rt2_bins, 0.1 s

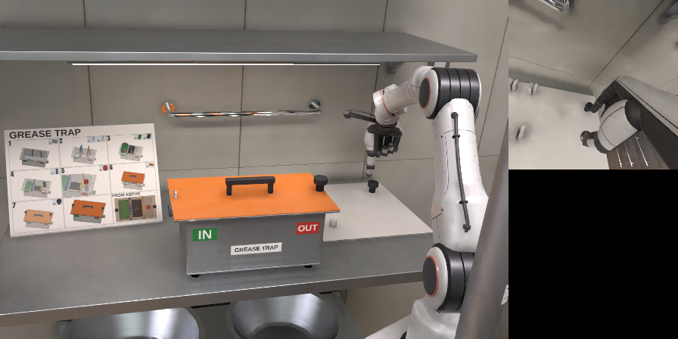R 682 -445 152, 6 -3 -100, 65 -76 6, 31, tips 21 30 177, 22 103 178, 9 62 106, -14 57 94, -31 55 84. Base. Camera -352 786 761, 74 -55 -38, -58 -81 5

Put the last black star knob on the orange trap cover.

0 136 115 126 130 130 127 196 128 128 128 128 128 128 128 128 128 128 128 128 128 128 128 128 128 128
